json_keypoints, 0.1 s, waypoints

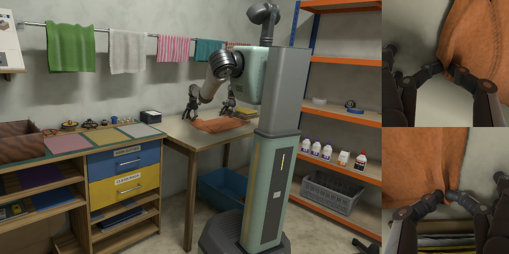R 712 -305 777, 1 1 -100, 95 30 1, 1, tips 0 -11 143, 23 77 145, 0 7 144, -23 86 142. L 691 55 777, 0 0 -100, -95 -31 0, 0, tips 0 11 143, 23 -78 145, 0 -7 143, -23 -78 145. Base. Camera -973 927 1286, 85 -44 -29, -45 -89 6
{"right": {"points": [711.3, -306.6, 897.0, 702.1, -308.1, 777.0, 721.8, -301.9, 777.1], "thumb": [0.0, -11.2, 142.6], "index": [23.0, 77.3, 145.2], "middle": [0.0, 7.2, 143.8], "ring": [-23.0, 85.8, 142.1]}, "left": {"points": [691.2, 55.0, 897.1, 681.4, 51.9, 777.1, 700.7, 58.2, 777.0], "thumb": [0.0, 10.5, 142.9], "index": [23.0, -77.6, 145.2], "middle": [0.0, -7.5, 143.2], "ring": [-23.0, -77.7, 145.1]}, "base": [0.0, 0.0, 0.000]}

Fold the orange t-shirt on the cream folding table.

{"right": {"points": [703.9, -308.2, 907.0, 695.1, -310.4, 786.9, 715.1, -304.0, 787.2], "thumb": [0.0, -2.5, 139.9], "index": [23.0, 78.3, 145.1], "middle": [0.0, -6.2, 138.0], "ring": [-23.0, 89.2, 139.5]}, "left": {"points": [685.3, 52.6, 911.9, 675.0, 49.6, 792.0, 694.7, 56.0, 791.9], "thumb": [0.0, 4.0, 140.2], "index": [23.0, -77.3, 145.3], "middle": [0.0, 4.4, 138.4], "ring": [-23.0, -78.4, 145.2]}, "base": [-0.7, -0.6, 0.000]}
